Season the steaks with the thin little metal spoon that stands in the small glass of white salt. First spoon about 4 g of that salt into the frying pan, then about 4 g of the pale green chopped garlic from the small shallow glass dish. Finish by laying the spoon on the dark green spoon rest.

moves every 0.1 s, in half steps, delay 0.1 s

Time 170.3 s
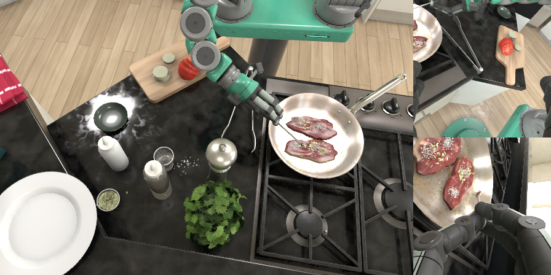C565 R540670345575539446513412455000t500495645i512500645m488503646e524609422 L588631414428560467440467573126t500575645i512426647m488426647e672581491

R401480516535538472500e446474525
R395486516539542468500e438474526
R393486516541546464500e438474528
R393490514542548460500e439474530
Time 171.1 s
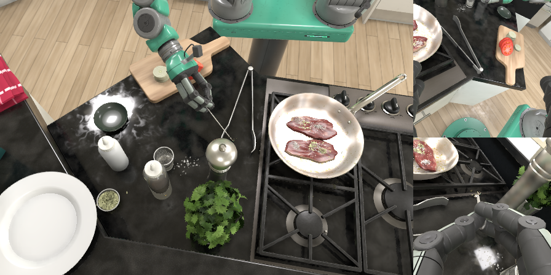C565 R496665350552540425434463435000t500495645i512500645m488503646e499598435 L588631414428560467440467573126t500575645i512426647m488426647e672581491

R401500500535564448500e467482529
R407502495533566447500e474484527
R415506490529568445500e484486524
R426506485523572446500e494486521
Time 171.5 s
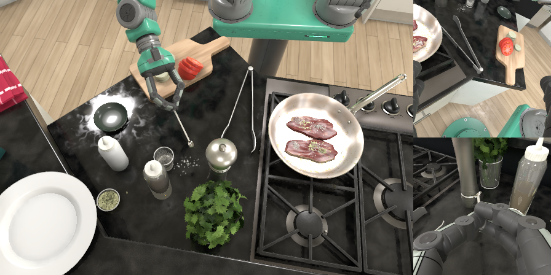C565 R475666349530543415405509471000t500495645i512500645m488503646e492596441 L588631414428560467440467573126t500575645i512426647m488426647e672581491

R436508480519574448500e504486518
R447512475513574450500e511488511
R457514470510576455500
R470518465510574459500
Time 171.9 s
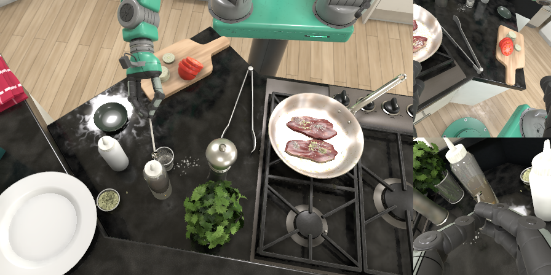C565 R461669343496547412418549530000t500495645i512500645m488503646e491594443 L588631414428560467440468573126t500575645i512426647m488426647e672581491

R482520458508574461500e556500458
R489520451507572465500e584506432
R497518446507570469500
R503518443509564473500
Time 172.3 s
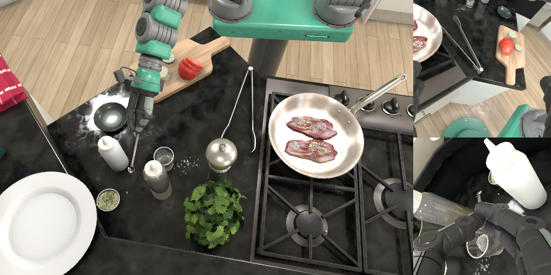C565 R457673335471555422452562562000t500495645i512500645m488503646e502595432 L588631414428561467439468573126t500575645i512426647m488426647e672581491

R504518441510558479500
R503520443508552483500e542522418
R499518448509544487500e521524424
R492514455509534493500e510526433
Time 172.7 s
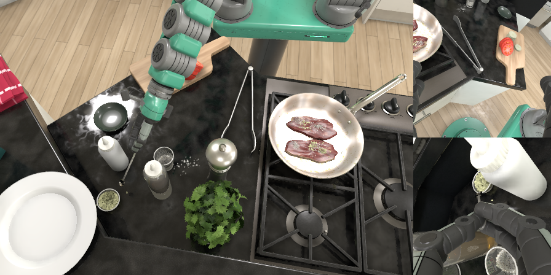C565 R456678324454566441488562578000t500495645i512500645m488503646e508599416 L588631414428561467439468573126t500575645i512426647m488426647e672581491

R494510462510524497500
R498508478508512499500
R501500490502504502500
Rt500512494m500489495
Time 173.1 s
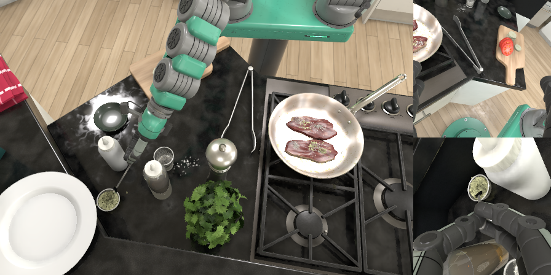C565 R454680320448569450498558582000t500495645i512500645m488503646e508602408 L588631414428561467440468573126t500575645i512426647m488426647e672581491

hold
hold
hold
hold
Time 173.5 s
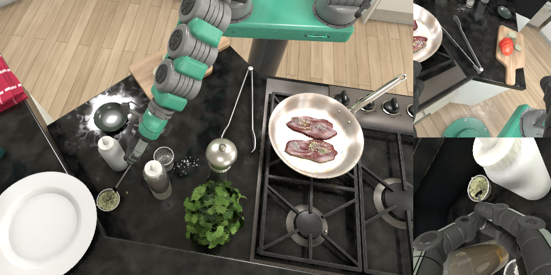C565 R455680320448569450498558582000t500495645i512500645m488503646e509602408 L588631414428561467440468573126t500575645i512426647m488426647e672581491

hold
hold
hold
hold
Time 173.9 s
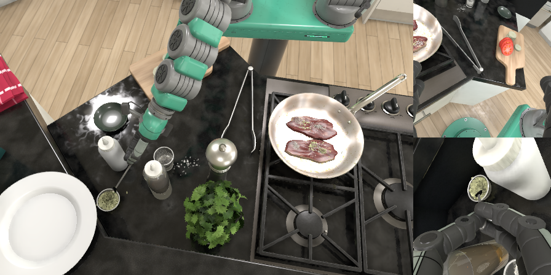C565 R455680320448569450498558582000t500495645i512500645m488503646e509602408 L588631414428561467440468573126t500575645i512426647m488426647e672581491

hold
hold
hold
hold
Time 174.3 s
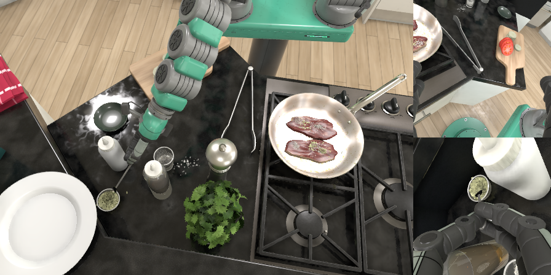C565 R455680320448569450498558582000t500495645i512500645m488503646e509602408 L588631414428561467440468573126t500575645i512426647m488426647e672581491

hold
hold
hold
hold
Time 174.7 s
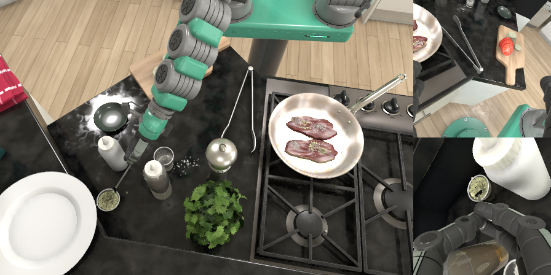C565 R455680320448569450498558582000t500495645i512500645m488503646e509602408 L588631414428561467440468573126t500575645i512426647m488426647e672581491

hold
hold
hold
hold
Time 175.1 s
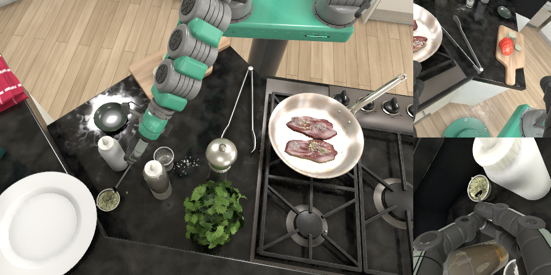C565 R455680320448569450498558582000t500495645i512500645m488503646e509602408 L588631414428561467440468573126t500575645i512426647m488426647e672581491

hold
hold
hold
hold
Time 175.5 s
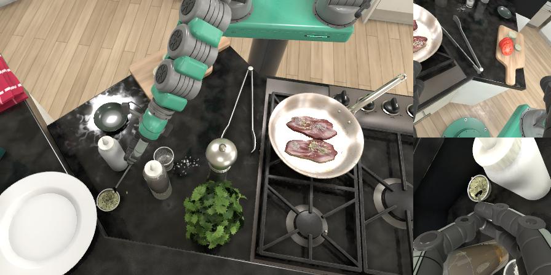C565 R455680320448569450498558582000t500495645i512500645m488503646e509602408 L588631414428561467440468573126t500575645i512426647m488426647e672581491

hold
hold
hold
hold
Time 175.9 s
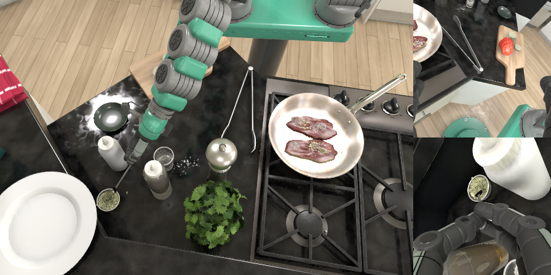C565 R455680320448569450498558582000t500495645i512500645m488503646e509602408 L588631414428561467440468573126t500575645i512426647m488426647e672581491

hold
hold
hold
hold
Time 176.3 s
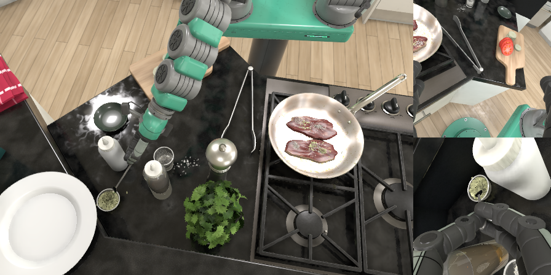C565 R455680320448569450498558582000t500495645i512500645m488503646e509602408 L588631414428561467440468573126t500575645i512426647m488426647e672581491

hold
hold
hold
hold
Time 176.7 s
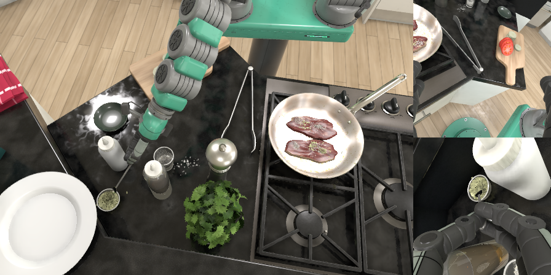C565 R455680320448569450498558582000t500495645i512500645m488503646e509602408 L588631414428561467440468573126t500575645i512426647m488426647e672581491

hold
hold
hold
hold
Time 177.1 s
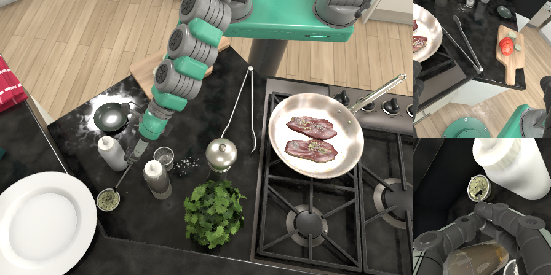C565 R455680320448569450498558582000t500495645i512500645m488503646e509602408 L588631414428561467440468573126t500575645i512426647m488426647e672581491

hold
hold
hold
hold
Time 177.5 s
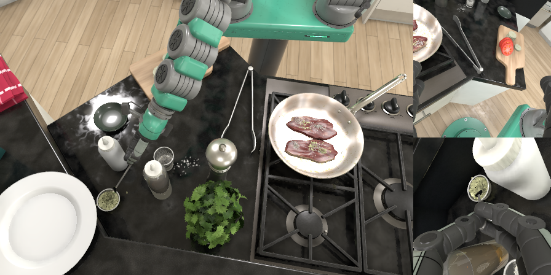C565 R455680320448569450498558582000t500495645i512500645m488503646e509602408 L588631414428561467440468573126t500575645i512426647m488426647e672581491

hold
hold
hold
hold
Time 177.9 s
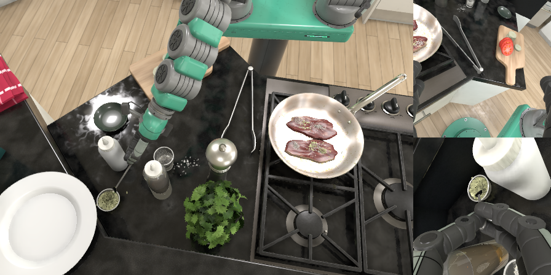C565 R455680320448569450498558582000t500495645i512500645m488503646e509602408 L588631414428561467440468573126t500575645i512426647m488426647e672581491

hold
hold
hold
hold
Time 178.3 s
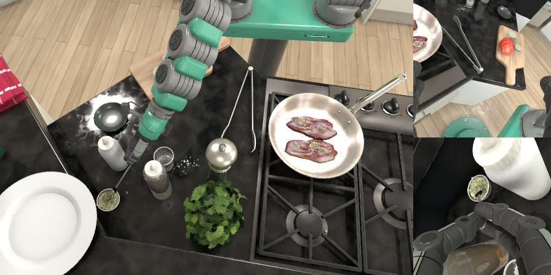C565 R455680320448569450498558582000t500495645i512500645m488503646e509602408 L588631414428561467440468573126t500575645i512426647m488426647e672581491

hold
hold
hold
hold
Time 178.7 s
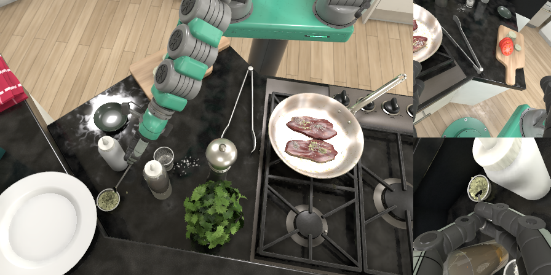C565 R455680320448569450498558582000t500495645i512500645m488503646e509602408 L588631414428561467440468573126t500575645i512426647m488426647e672581491

hold
hold
hold
hold
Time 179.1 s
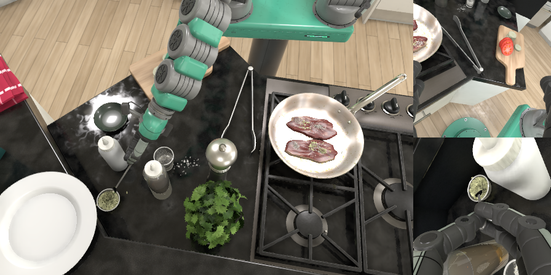C565 R455680320448569450498558582000t500495645i512500645m488503646e509602408 L588631414428561467440468573126t500575645i512426647m488426647e672581491

hold
hold
hold
hold
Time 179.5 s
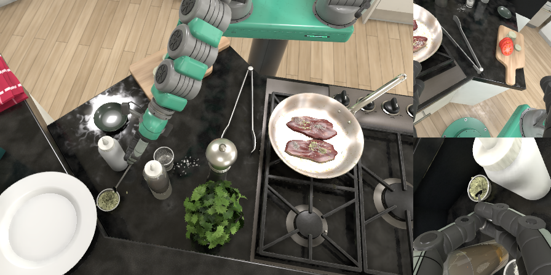C565 R455680320448569450498558582000t500495645i512500645m488503646e509602408 L588631414428561467440468573126t500575645i512426647m488426647e672581491

hold
hold
Rm500488494
hold
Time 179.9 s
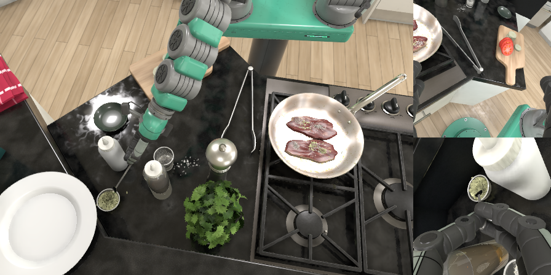C565 R455680320448569450498558582000t500495645i512500645m488503646e509602408 L588631414428561467440468573126t500575645i512426647m488426647e672581491

hold
hold
hold
hold
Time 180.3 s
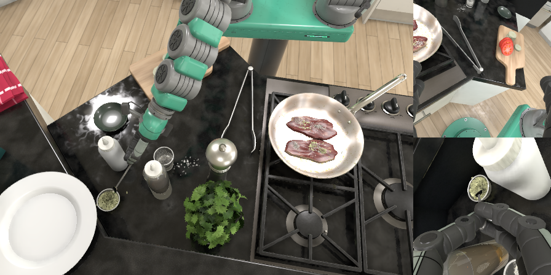C565 R455680320448569450498558582000t500495645i512500645m488503646e509602408 L588631414428561467440468573126t500575645i512426647m488426647e672581491

hold
hold
hold
hold
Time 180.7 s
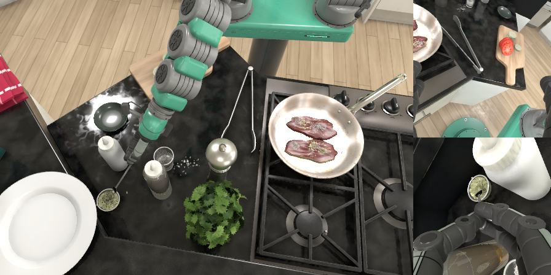C565 R455680320448569450498558582000t500495645i512500645m488503646e509602408 L588631414428561467440468573126t500575645i512426647m488426647e672581491

hold
hold
hold
hold
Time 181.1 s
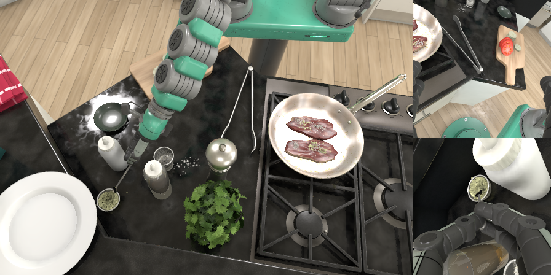C565 R455680320448569450498558582000t500495645i512500645m488503646e509602408 L588631414428561467440468573126t500575645i512426647m488426647e672581491

hold
hold
hold
hold
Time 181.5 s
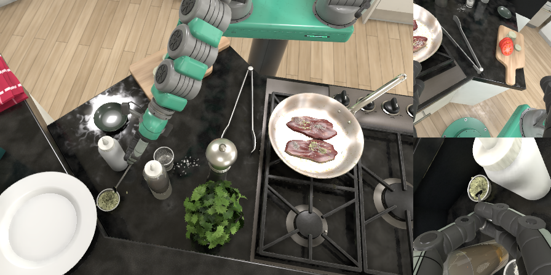C565 R455680320448569450498558582000t500495645i512500645m488503646e509602408 L588631414428561467440468573126t500575645i512426647m488426647e672581491

hold
hold
hold
hold
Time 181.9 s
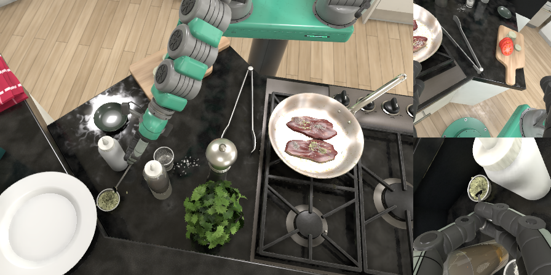C565 R455680320448569450498558582000t500495645i512500645m488503646e509602408 L588631414428561467440468573126t500575645i512426647m488426647e672581491

hold
hold
hold
hold
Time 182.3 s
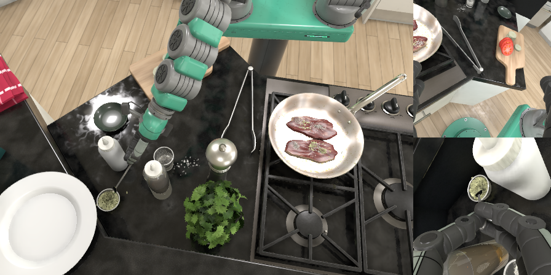C565 R455680320448569450498558582000t500495645i512500645m488503646e509602408 L588631414428561467440468573126t500575645i512426647m488426647e672581491

hold
hold
hold
hold
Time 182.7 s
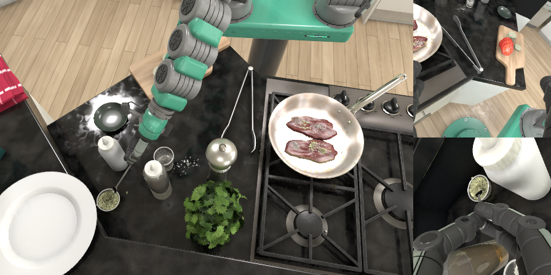C565 R455680320448569450498558582000t500495645i512500645m488503646e509602408 L588631414428561467440468573126t500575645i512426647m488426647e672581491

hold
hold
hold
hold
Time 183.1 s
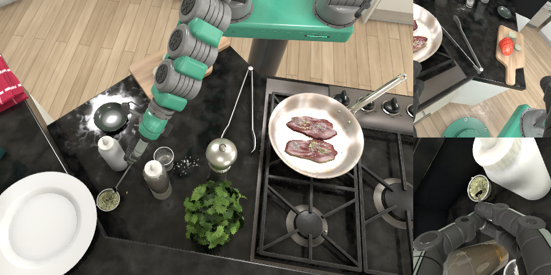C565 R455680320448569450498558582000t500495645i512500645m488503646e509602408 L588631414428561467440468573126t500575645i512426647m488426647e672581491

hold
hold
hold
hold
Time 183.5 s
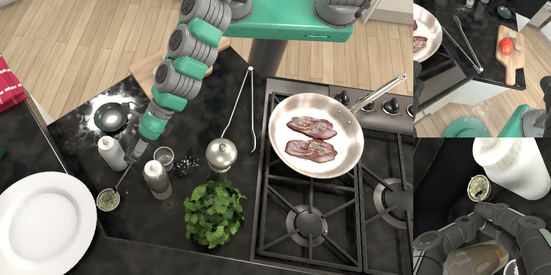C565 R455680320448569450498558582000t500495645i512500645m488503646e509602408 L588631414428561467440468573126t500575645i512426647m488426647e672581491

hold
hold
hold
hold
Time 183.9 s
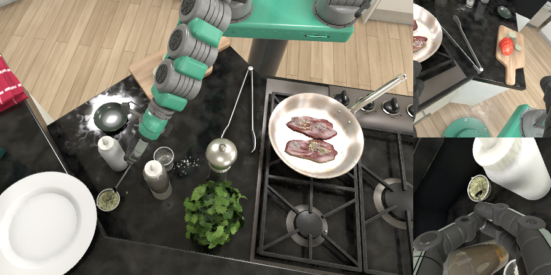C565 R455680320448569450498558582000t500495645i512500645m488503646e509602408 L588631414428561467440468573126t500575645i512426647m488426647e672581491

hold
hold
hold
hold
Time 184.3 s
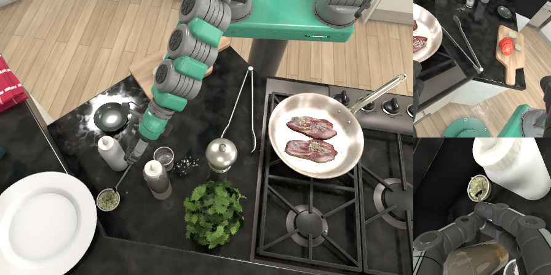C565 R455680320448569450498558582000t500495645i512500645m488503646e509602408 L588631414428561467440468573126t500575645i512426647m488426647e672581491

hold
hold
hold
hold
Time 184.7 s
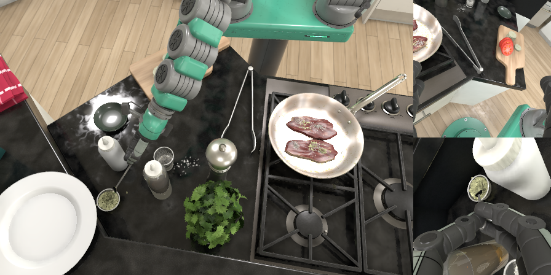C565 R455680320448569450498558582000t500495645i512500645m488503646e509602408 L588631414428561467440468573126t500575645i512426647m488426647e672581491

hold
hold
hold
hold
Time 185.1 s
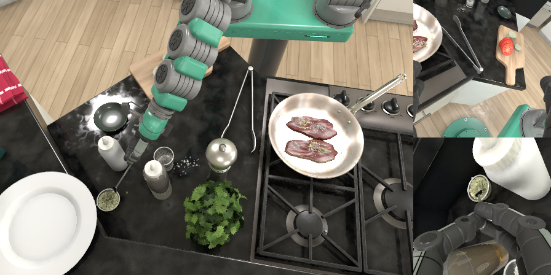C565 R455680320448569450498558582000t500495645i512500645m488503646e509602408 L588631414428561467440468573126t500575645i512426647m488426647e672581491

hold
hold
hold
hold
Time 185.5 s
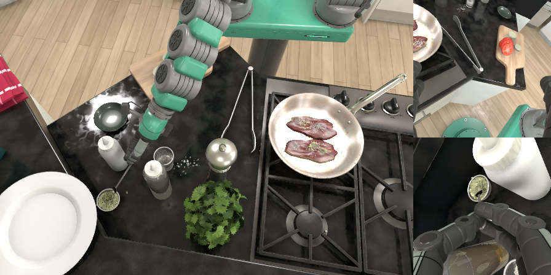C565 R455680320448569450498558582000t500495645i512500645m488503646e509602408 L588631414428561467440468573126t500575645i512426647m488426647e672581491

hold
hold
hold
hold
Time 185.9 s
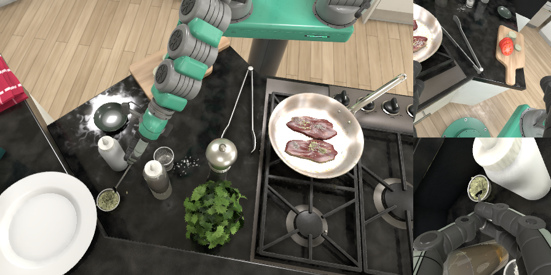C565 R455680320448569450498558582000t500495645i512500645m488503646e509602408 L588631414428561467440468573126t500575645i512426647m488426647e672581491

hold
hold
hold
hold
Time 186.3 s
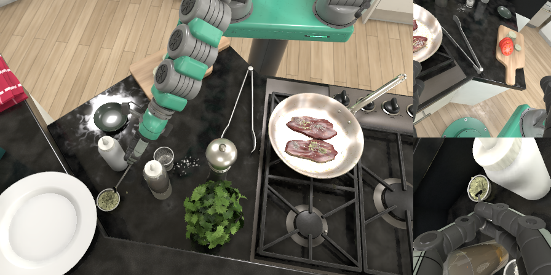C565 R455680320448569450498558582000t500495645i512500645m488503646e509602408 L588631414428561467440468573126t500575645i512426647m488426647e672581491

hold
hold
hold
hold
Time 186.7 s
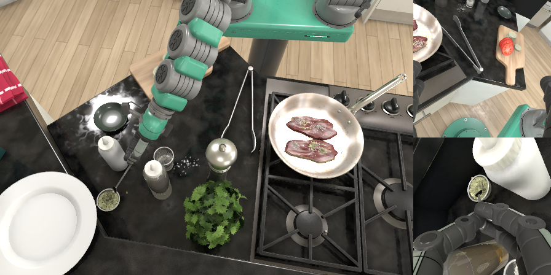C565 R455680320448569450498558582000t500495645i512500645m488503646e509602408 L588631414428561467440468573126t500575645i512426647m488426647e672581491

hold
hold
hold
hold
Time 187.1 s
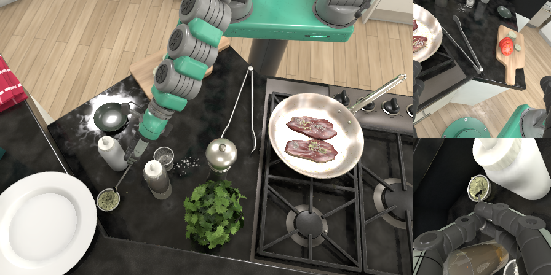C565 R455680320448569450498558582000t500495645i512500645m488503646e509602408 L588631414428561467440468573126t500575645i512426647m488426647e672581491

hold
hold
hold
hold
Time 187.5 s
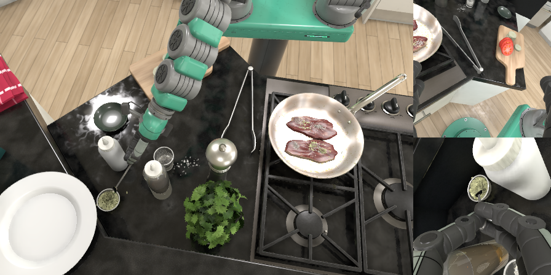C565 R455680320448569450498558582000t500495645i512500645m488503646e509602408 L588631414428561467440468573126t500575645i512426647m488426647e672581491

hold
hold
hold
hold
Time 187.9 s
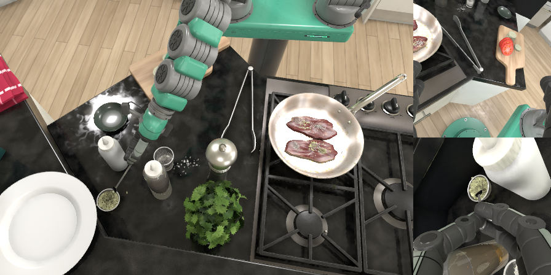C565 R455680320448569450498558582000t500495645i512500645m488503646e509602408 L588631414428561467440468573126t500575645i512426647m488426647e672581491

hold
hold
hold
hold
